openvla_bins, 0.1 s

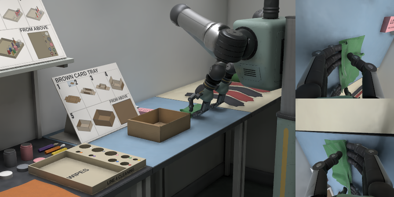R 321 23 2382, -40 77 50, 72 60 -36, 11, tips 0 -15 145, 23 14 147, 0 14 146, -23 14 147. L 224 60 2241, -41 77 48, -71 -60 36, 11, tips 0 15 145, 23 -14 146, 0 -14 147, -23 -13 146. Base. Camera 646, -1 -97 -25

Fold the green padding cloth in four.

128 128 128 128 128 128 32 128 128 128 128 128 128 128 129 128 128 129 128 127 127 128 128 128 128 31 128 129 128 128 127 128 128 127 128 128 127 128 128 128 128
